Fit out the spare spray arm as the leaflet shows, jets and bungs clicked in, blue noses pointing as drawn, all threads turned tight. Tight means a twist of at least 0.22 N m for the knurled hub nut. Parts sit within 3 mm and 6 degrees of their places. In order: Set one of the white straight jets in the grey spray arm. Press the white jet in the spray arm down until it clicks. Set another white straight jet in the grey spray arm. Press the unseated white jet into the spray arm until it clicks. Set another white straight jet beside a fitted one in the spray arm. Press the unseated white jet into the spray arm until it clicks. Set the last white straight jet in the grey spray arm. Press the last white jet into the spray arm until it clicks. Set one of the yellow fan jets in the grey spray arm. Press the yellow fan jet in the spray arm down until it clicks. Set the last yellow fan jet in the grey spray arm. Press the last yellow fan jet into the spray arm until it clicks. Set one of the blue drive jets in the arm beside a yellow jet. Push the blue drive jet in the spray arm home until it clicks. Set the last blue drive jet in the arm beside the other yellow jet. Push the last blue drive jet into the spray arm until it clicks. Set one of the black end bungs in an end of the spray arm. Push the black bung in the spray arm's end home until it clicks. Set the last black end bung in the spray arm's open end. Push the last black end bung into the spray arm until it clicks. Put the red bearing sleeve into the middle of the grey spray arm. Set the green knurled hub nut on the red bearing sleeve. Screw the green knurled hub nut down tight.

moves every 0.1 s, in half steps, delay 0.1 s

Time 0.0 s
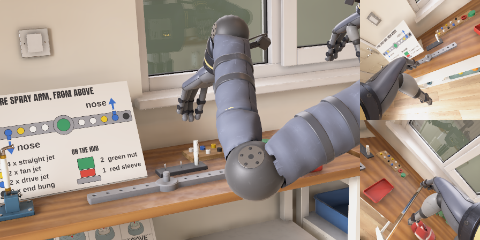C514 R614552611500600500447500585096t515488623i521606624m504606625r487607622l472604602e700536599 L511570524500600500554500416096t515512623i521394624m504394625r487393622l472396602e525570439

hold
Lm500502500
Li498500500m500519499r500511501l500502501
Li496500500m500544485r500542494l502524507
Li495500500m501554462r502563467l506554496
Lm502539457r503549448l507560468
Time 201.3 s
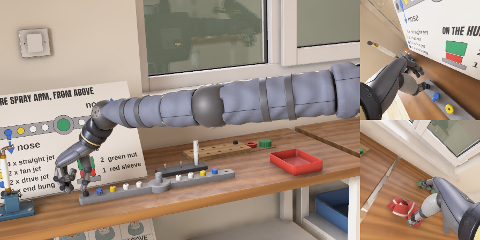C514 R665566628500600500482500598096t515488623i521606624m504606625r487607622l472604602e740551585 L424619558501600501599499488020t516470624i524435626m506434625r490460566l479461560e512559508

L500482500
L501482499t500501500
Lt501495499
Lt501494499
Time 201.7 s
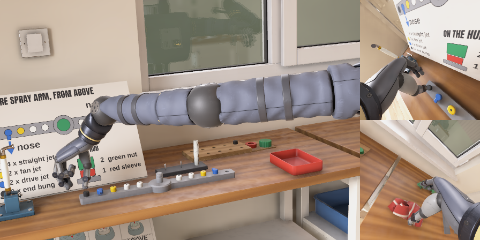C514 R664566628500600500482500598096t515488623i521606624m504606625r487607622l472604602e740550585 L424616558500600500599500488027t514477625i524435626m506434625r490460566l479461560e511557505

hold
hold
hold
hold
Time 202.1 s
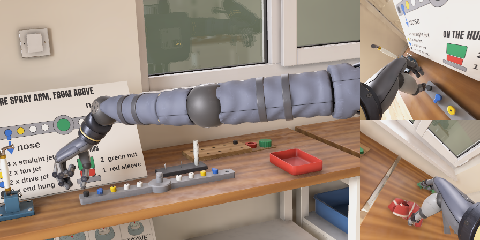C514 R663566628500600500482500598096t515488623i521606624m504606625r487607622l472604602e740550585 L424616558500600500599500488022t515472625i524435626m506434625r490460566l479461560e511557505

L501476499
L506456503
L530452526
L559460554500502500500
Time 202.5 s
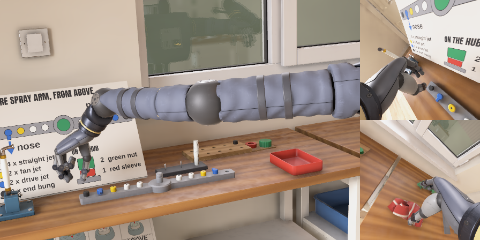C514 R663566628500600500482500598096t515488623i521606624m504606625r487607622l472604602e740550585 L425610559500600500599500488022t515472625i524435626m506434625r490460566l479461560e510555503

L575472570500504500500e497486497
L577482573500504500500e501488504
L580488573500506500500e501496516
L582490574501506499500e504500521
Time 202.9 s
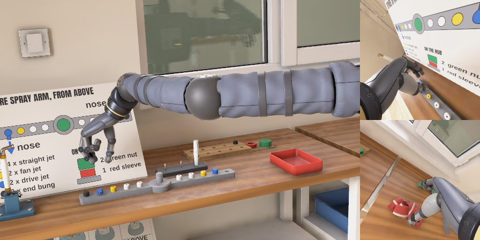C514 R664566628500600500482500598096t515488623i521606624m504606625r487607622l472604602e740550585 L441604574499600500599501485022t515472625i524435626m506434625r490460566l479461560e510552502

L583492573501506499500e503498530
L584492574499508499500e508498537
L583494573499510499500e509498538
L583494573500510500500
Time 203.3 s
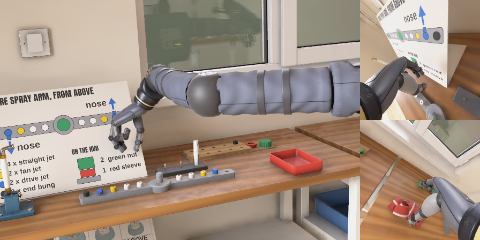C514 R664566628500600500482500598096t515488623i521606624m504606625r487607622l472604602e740551585 L459602591500600500598500479022t515472625i524435626m506434625r490460566l479461560e511552508

L582496571500510500500
L584498571500510500500
L584500571500510500500
L584500571500510500500
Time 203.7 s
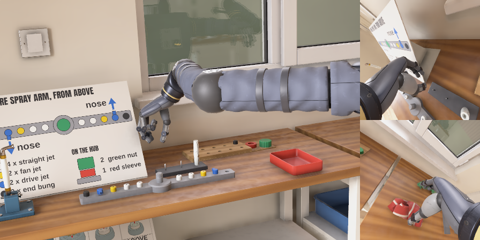C514 R664566628500600500482500598096t515488623i521606624m504606625r487607622l472604602e740550585 L478602607500600500596500472022t515472625i524435626m506434625r490460566l479461560e514552518

L584500571500512500500
L586502570500512500500e530498557
L585504569500512500500e533496555
L585504569501514499500e537500562
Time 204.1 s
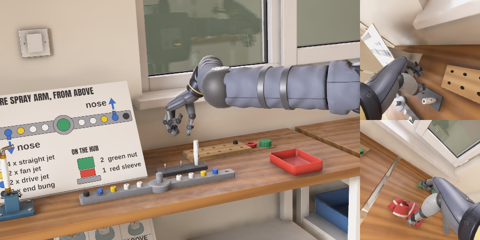C514 R664566628500600500482500598096t515488623i521606624m504606625r487607622l472604602e740550585 L496602623500600500593500464022t515472625i524435626m506434625r490460566l479461560e520553531

L586504570501514499500e541500558
L587506569500514500500
L586508567500514500500
L586510567500512500500
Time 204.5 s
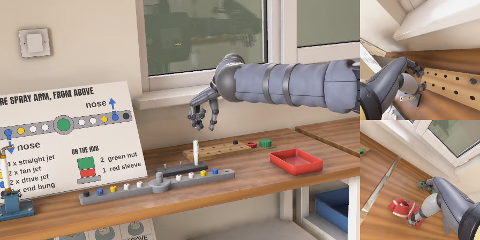C514 R664566628500600500482500598096t515488623i521606624m504606625r487607622l472604602e740551585 L515603638500600500589500454022t515472625i524435626m506434625r490460566l479461560e529553544

L582512563500512500500
L578514559500514500500
L564514550501512501500
L550516538501508501500
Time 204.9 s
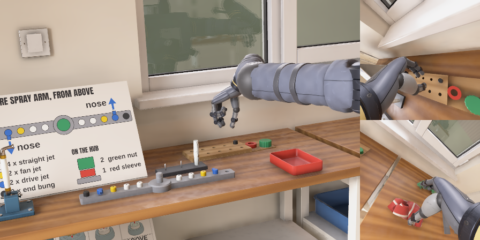C514 R664566628500600500482500598096t515488623i521606624m504606625r487607622l472604602e740550585 L532606652500600500584500446022t515472625i524435626m506434625r490460566l479461560e542555556

L529520522501504499500
L512524510
L503520503
L501514501
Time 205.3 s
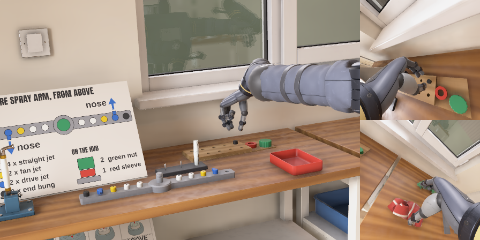C514 R664566628500600500482500598096t515488623i521606624m504606625r487607622l472604602e740550585 L538611656500600500582500443022t515472625i524435626m506434625r490460566l479461560e550557561

L500508500
hold
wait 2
L501500499
L501502499
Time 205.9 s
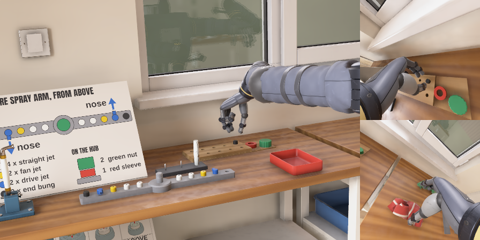C514 R664566628500600500482500598096t515488623i521606624m504606625r487607622l472604602e740551585 L538612656500600500582500443022t515472625i524435626m506434625r490460566l479461560e550558561

L500514500499500501500
L500528500
L501534501
L500532500e506510500
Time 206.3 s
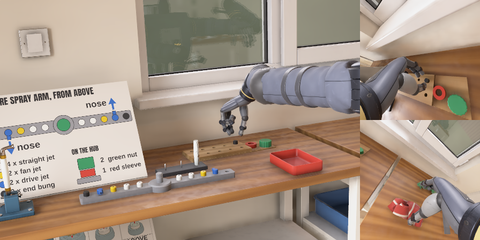C514 R664566628500600500482500598096t515488623i521606624m504606625r487607622l472604602e740551585 L538616656500600500582500443022t515472625i524435626m506434625r490460566l479461560e551560562

L500526500e504506499
L499520499e503506500
L500512500
hold
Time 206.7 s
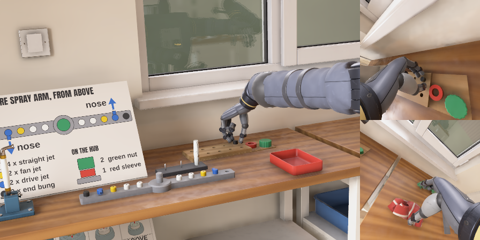C514 R664566628500600500482500598096t515488623i521606624m504606625r487607622l472604602e740551585 L538622656500600500582500443022t515472625i524435626m506434625r490460566l479461560e552562562

hold
Lt500495500i500505500m500504500
Lm500505500
Lt500494500i500506500m500505500
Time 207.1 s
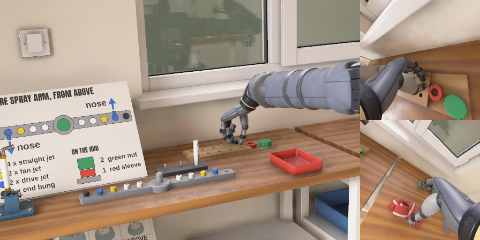C514 R664566628500600500482500598096t515488623i521606624m504606625r487607622l472604602e740551585 L538622656500600500582500443018t515470625i524438626m506436625r490460566l479461560e552562562

Lt500494500i500506500m500505500
Lt500494500i500506500m500505500
Lt500499499i500501499m500503500
Lt501492497i499504498m500503498r500500499l500500499
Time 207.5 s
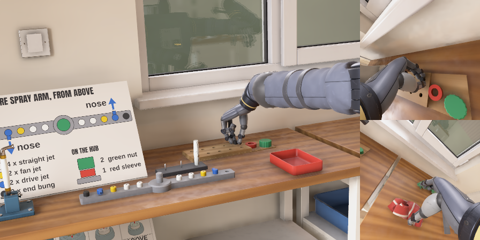C514 R664566628500600500482500598096t515488623i521606624m504606625r487607622l472604602e740551585 L538622657500600500582500443009t515466625i524443626m506441626r490460566l479461560e552562562

Lt502484494i498507497m500506496r500500497l500500497
L501496499t502479493i498510497m499508496
L501476499t502481493r500500497l501500497
L499454499500502500500r500500497l501499497
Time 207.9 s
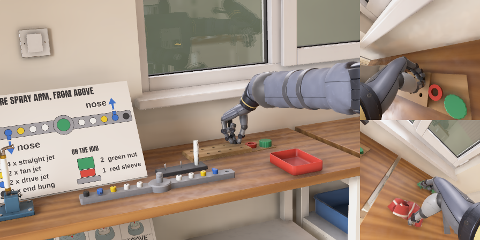C514 R664566628500600500482500598096t515488623i521606624m504606625r487607622l472604602e740551585 L538621656500600500582500443007t515464624i524443626m506441625r490460564l479461557e552562562

L495440491500508500500m500509496r500500497
L491438481500514500500r500500497l500500498
L484456466500524500500r500500497l500500498
L479480451500534500500
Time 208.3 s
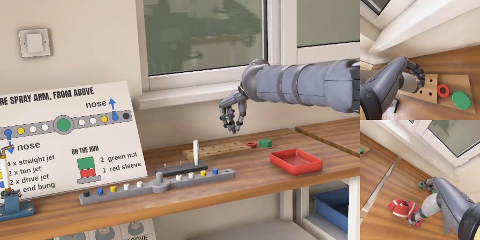C514 R664566628500600500482500598096t515488623i521606624m504606625r487607622l472604602e740551585 L537609654499600500578500437006t514463624i524444626m506441625r490460560l479461554e546557559

L476494443499538499500
L476496440499538499500t503483494r500499498l500499498e428492427
L479496437500538500500
L479496434500538500500
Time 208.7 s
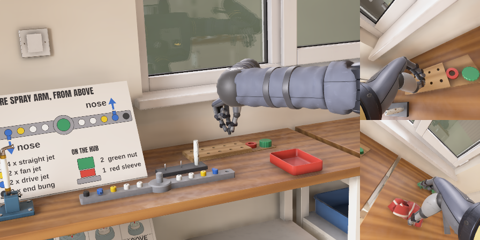C514 R663566628500600500482500598096t515488623i521606624m504606625r487607622l472604602e740551585 L532607641499600500557500418006t515463624i524444626m506441625r491460558l479460552e529556544

L479498434499538499500r499499499l500499499
L479498434499538499500
L482498432499538499500
L483500430499538499500i497509496r500498499
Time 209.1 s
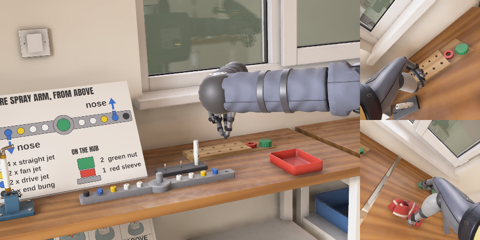C514 R664566628500600500482500598096t515488623i521606624m504606625r487607622l472604602e740551585 L528607626499600500531500405006t515463624i524444626m506441625r490459556l478459551e518555527

L485500429499538499500
L485500429499538499500
L488502429500538500500
L490504429500538500500
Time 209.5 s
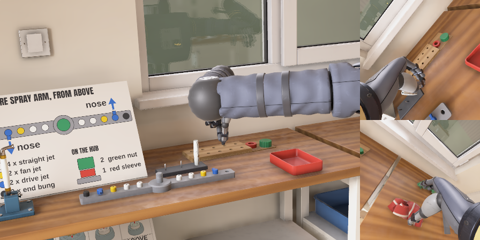C514 R664566628500600500482500598096t515488623i521606624m504606625r487607622l472604602e740551585 L525607611499600500502500400006t515463624i523443625m506441625r490457556l478459551e512555510

L495504431499538499500
L496504435499536499500
L499508443499530499500
L500510456500522500500
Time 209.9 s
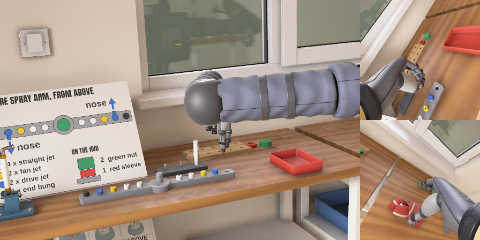C514 R664566628500600500482500598096t515488623i521606624m504606625r487607622l472604602e740551585 L524608596499600500475500403006t515463624i523443625m506441625r490457556l478459551e510553496

L502514470500516500500
L500516483499510499500
L502516493
L501514499
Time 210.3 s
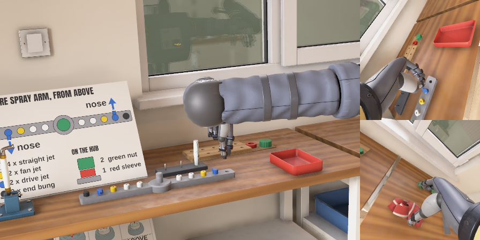C514 R664566628500600500482500598096t515488623i521606624m504606625r487607622l472604602e740550585 L524611590500600500465500406006t515463624i523443625m506441625r490457556l478459551e509553490

L500508500
L500504500
Lt502484494m500510495
hold
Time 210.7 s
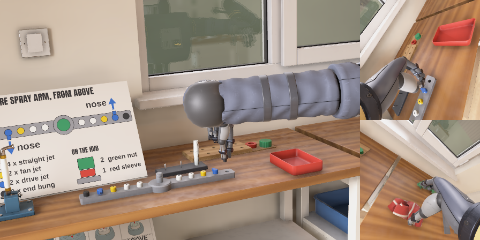C514 R664566628500600500482500598096t515488623i521606624m504606625r487607622l472604602e740550585 L524612590500600500465500406006t515463624i523443625m506441625r490457556l478459551e509553490

hold
hold
L503514497t503480493i498510496m499511495
L507528496t503478492i498511496m499512494
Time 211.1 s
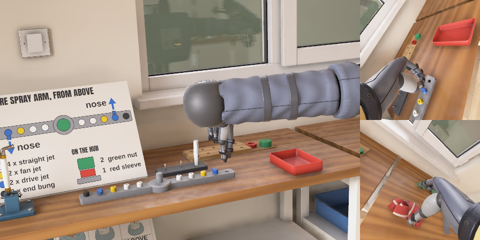C514 R664566628500600500482500598096t515488623i521606624m504606625r487607622l472604602e740550585 L524613590500600500465500406006t514464624i523444625m507441625r490457556l478459551e509553490

L506532497501500501500
L501528499t503478491
L500520500
L500512500
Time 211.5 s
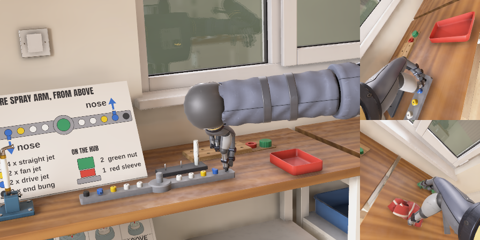C514 R664566628500600500482500598096t515488623i521606624m504606625r487607622l472604602e740550585 L525619589500600500465500406006t515463624i524444625m506441625r490457556l478459551e509554491

L499508499
L499510499
hold
L499508499
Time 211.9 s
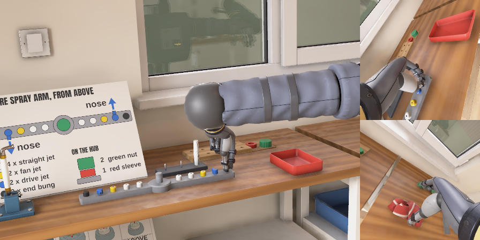C514 R664566628500600500482500598096t515488623i521606624m504606625r487607622l472604602e740550585 L525620590499600501465500406006t515463624i524444625m506441625r490457556l478459551e509554491

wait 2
L497514497
L497518497501500499500
L496522496
L497526494
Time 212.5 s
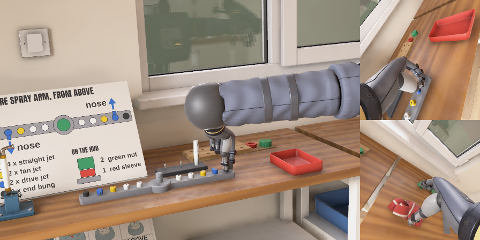C514 R664566628500600500482500598096t515488623i521606624m504606625r487607622l472604602e740550585 L525621590500600502465502406005t515463624i524444625m506441625r490457556l478459551e509554491

L496526496499500499500
Lt503477491m500510496
hold
hold
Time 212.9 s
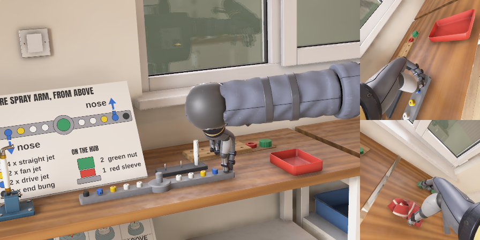C514 R664566628500600500482500598096t515488623i521606624m504606625r487607622l472604602e740550585 L525621589500600503465503406005t515463624i524444625m506442624r490457556l478459551e509554490

L497516497t502480492i498510496m499509496
L499510499t502482493i498509497m499508497
L500504500t502483494i498508497
L500498500t502484494m500507497
L500498500t502485495
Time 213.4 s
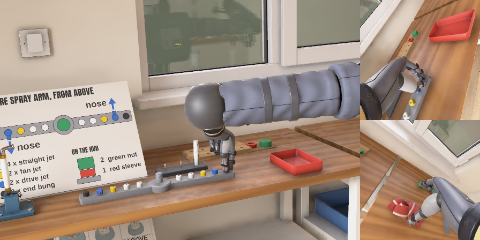C514 R664566628500600500482500598096t515488623i521606624m504606625r487607622l472604602e740551585 L525621589501600502465502406006t515463624i524444625m506441625r490457556l478459551e509554490

Lt501489496i498506498m500506498
L500498500t500496499i499502499m500502499
Lt500501500i500499500m500499500
Lt500502500i500498500m500498500
Lt500502500i500497500m500497500
hold
